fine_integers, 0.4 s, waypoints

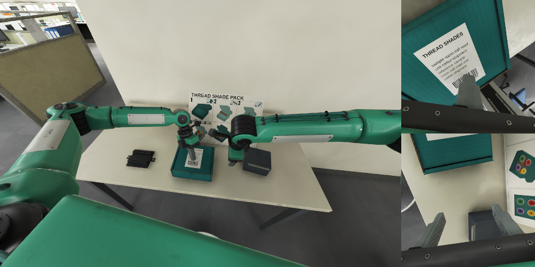R 490 -28 175, 26 3 -96, 96 10 27, 80. L 480 144 100, -32 -31 -89, -44 -78 43, 0. Base. Head 14 46. Camera 135 20 652, 67 17 -72, 24 -97 0
48962,-2784,17546,19780,21857,2968,7987,48000,14422,9983,26203,-7324,-3247,0,0,0,0,2442,8046

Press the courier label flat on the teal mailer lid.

48829,-2839,17610,19771,21844,2983,7987,45037,14161,9586,26189,-7340,-3143,110,-6,14,2,2442,8046
